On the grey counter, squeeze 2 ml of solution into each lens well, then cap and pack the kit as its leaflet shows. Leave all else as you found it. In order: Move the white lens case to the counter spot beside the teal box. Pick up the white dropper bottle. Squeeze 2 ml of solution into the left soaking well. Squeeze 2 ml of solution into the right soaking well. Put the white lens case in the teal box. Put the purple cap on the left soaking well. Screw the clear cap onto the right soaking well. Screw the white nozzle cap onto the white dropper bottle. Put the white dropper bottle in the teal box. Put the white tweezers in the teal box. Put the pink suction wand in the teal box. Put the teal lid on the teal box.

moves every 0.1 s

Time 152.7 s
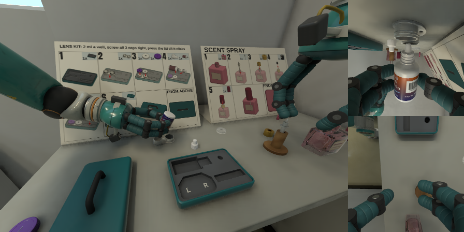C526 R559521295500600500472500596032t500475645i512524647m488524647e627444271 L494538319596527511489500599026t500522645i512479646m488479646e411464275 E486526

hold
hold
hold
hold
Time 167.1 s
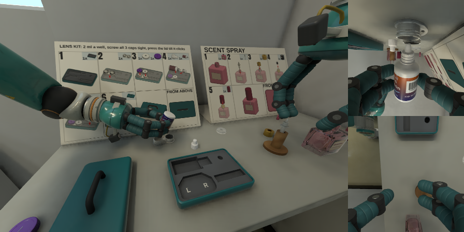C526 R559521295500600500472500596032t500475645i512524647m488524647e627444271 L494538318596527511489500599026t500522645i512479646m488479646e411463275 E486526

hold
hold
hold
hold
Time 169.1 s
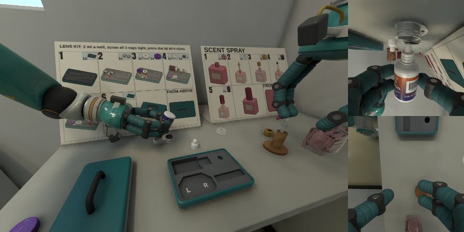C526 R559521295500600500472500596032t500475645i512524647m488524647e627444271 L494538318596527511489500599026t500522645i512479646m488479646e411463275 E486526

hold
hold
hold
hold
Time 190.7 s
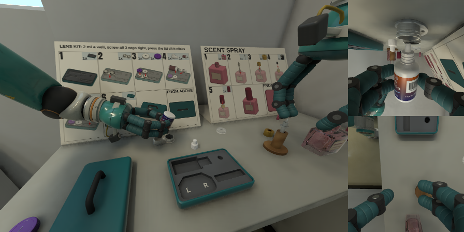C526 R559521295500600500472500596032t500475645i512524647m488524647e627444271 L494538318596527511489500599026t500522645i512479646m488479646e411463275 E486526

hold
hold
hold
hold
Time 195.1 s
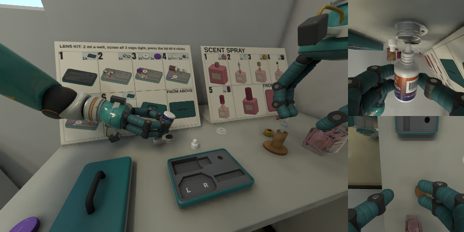C526 R559521295500600500472500596032t500475645i512524647m488524647e627444271 L494538318596527511489500599026t500522645i512479646m488479646e411463275 E486526

hold
hold
hold
hold
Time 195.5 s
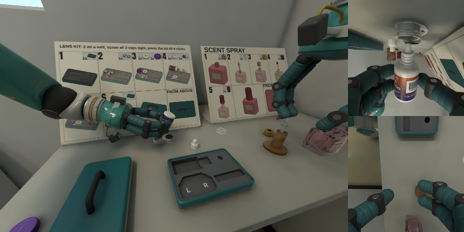C526 R559521295500600500472500596032t500475645i512524647m488524647e627444271 L494538318596527511489500599026t500522645i512479646m488479646e411463275 E486526

hold
hold
hold
hold
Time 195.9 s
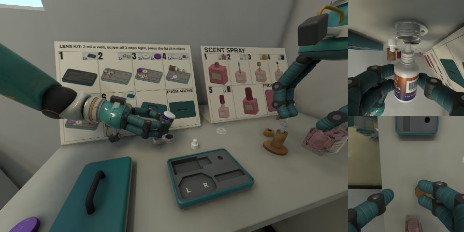C526 R559521295500600500472500596032t500475645i512524647m488524647e627444271 L494538318596527511489500599026t500522645i512479646m488479646e411463275 E486526

hold
hold
hold
hold
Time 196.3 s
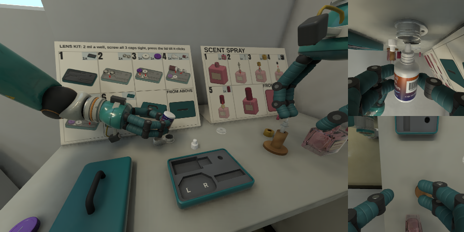C526 R559521295500600500472500596032t500475645i512524647m488524647e627444271 L494538318596527511489500599026t500522645i512479646m488479646e411463275 E486526

hold
hold
hold
Lm500509498
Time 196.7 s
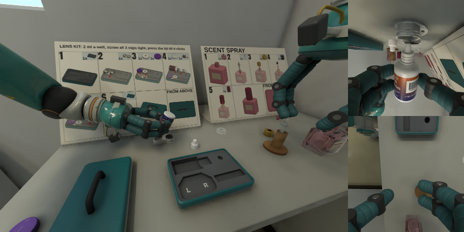C526 R559521295500600500472500596032t500475645i512524647m488524647e627444271 L494538318596527511489500599026t500522645i512479646m488479646e411463275 E486526

hold
hold
hold
hold
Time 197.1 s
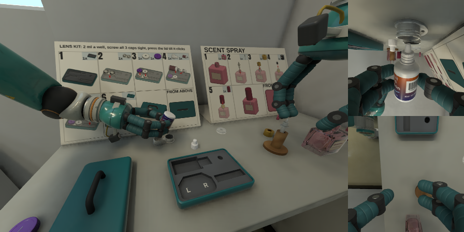C526 R559521295500600500472500596032t500475645i512524647m488524647e627444271 L494538318596527511489500599026t500522645i512479646m488479647e411463275 E486526

hold
hold
hold
hold
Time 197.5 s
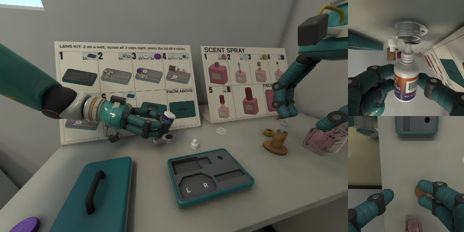C526 R559521295500600500472500596032t500475645i512524647m488524647e627444271 L494538318596527511489500599026t500522645i512479646m488479647e411463275 E486526

hold
hold
hold
hold
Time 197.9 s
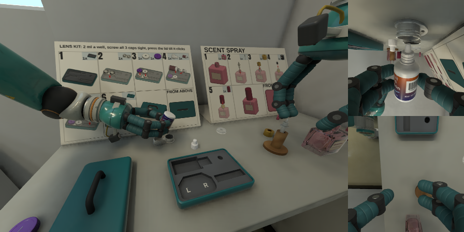C526 R559521295500600500472500596032t500475645i512524647m488524647e627444271 L494538318596527511489500599026t500522645i512479646m488479647e411463275 E486526

hold
hold
hold
hold
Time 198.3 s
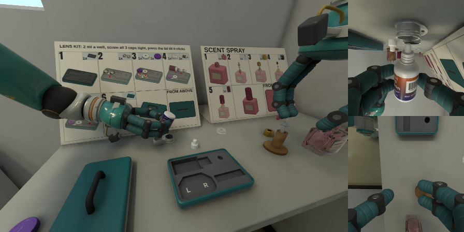C526 R559521295500600500472500596032t500475645i512524647m488524647e627444271 L494538318596527511489500599026t500522645i512479646m488479647e411463275 E486526

hold
hold
hold
hold
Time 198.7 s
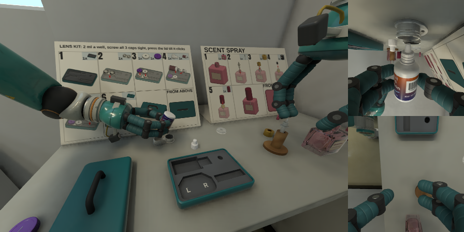C526 R559521295500600500472500596032t500475645i512524647m488524647e627444271 L494538318596527511489500599026t500522645i512479646m488479647e411463275 E486526

hold
hold
hold
hold
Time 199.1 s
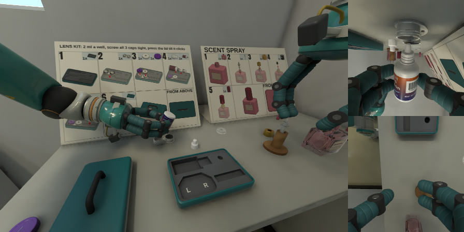C526 R559521295500600500472500596032t500475645i512524647m488524647e627444271 L494538318596527511489500599026t500522645i512479646m488479647e411463275 E486526

hold
hold
hold
hold
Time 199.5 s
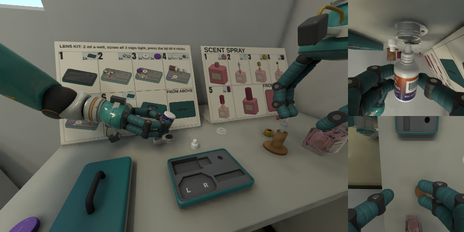C526 R559521295500600500472500596032t500475645i512524647m488524647e627444271 L494538318596527511489500599026t500522645i512479646m488479647e411463275 E486526

hold
hold
hold
hold
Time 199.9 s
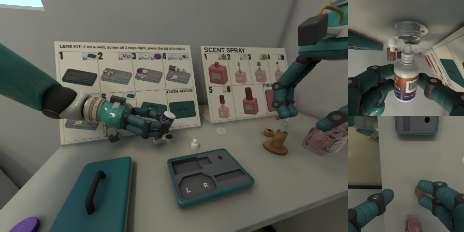C526 R559521295500600500472500596032t500475645i512524647m488524647e627444271 L494538318596527511489500599026t500522645i512479646m488479647e411463275 E486526

hold
hold
hold
hold
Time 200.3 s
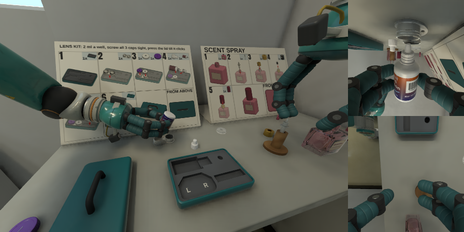C526 R559521295500600500472500596032t500475645i512524647m488524647e627444271 L494538318596527511489500599026t500522645i512479646m488479647e411463275 E486526

hold
hold
hold
hold
